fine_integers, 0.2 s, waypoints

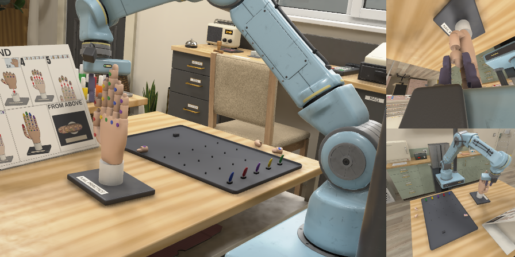R 625 143 196, -21 16 -96, -58 -81 -1, 21. Base. Camera -269 901 466, 60 -75 -27, -76 -64 10
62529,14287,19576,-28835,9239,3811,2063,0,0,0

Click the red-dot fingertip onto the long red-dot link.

62530,14280,19513,-28838,9235,3804,0,-1,-7,-2
